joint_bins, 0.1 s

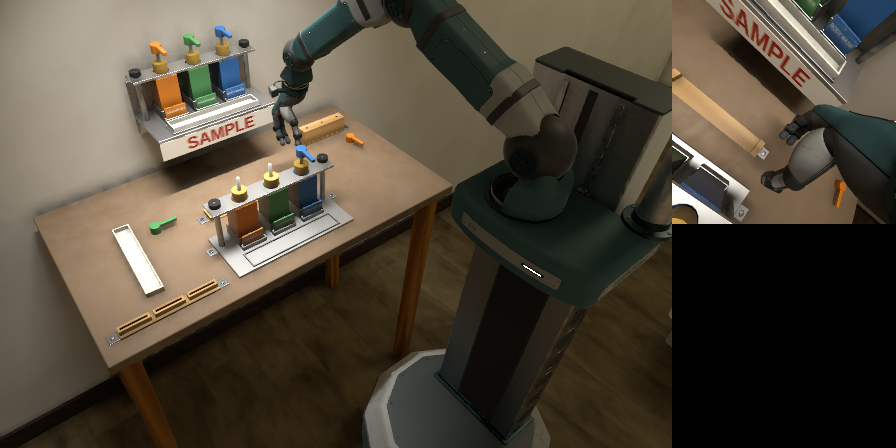R joints 82 54 76 38 9, 167 -603 971, 3 42 -91, 1 -91 -42, 57, tips 15 12 124, 21 84 125, 4 84 125. Torso joints 751. Base. Camera 778 362 1720, -46 -58 -67, -79 61 2

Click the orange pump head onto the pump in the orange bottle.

134 128 132 117 134 137 128 128 128 128 128 128 128 129 128 128 128 128 128
